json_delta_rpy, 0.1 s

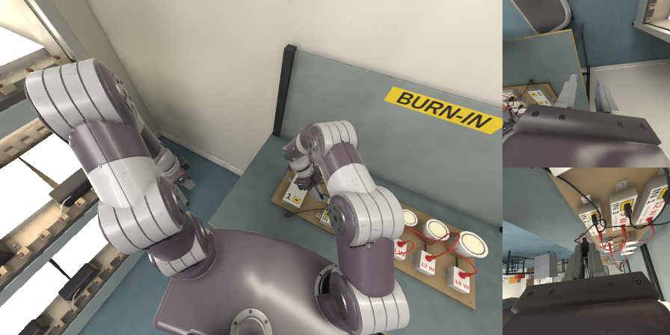R 393 -158 175, -32 -62 -71, 89 -45 0, 13. L 287 330 263, 17 -12 -98, 57 82 0, 36. Base. Camera 10 20 895, 52 14 -84, 25 -97 0

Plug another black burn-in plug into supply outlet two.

{"right": {"grip": 0.00}, "base": {"forward": 1.8, "left": 0.5, "turn_left": 2.8}}
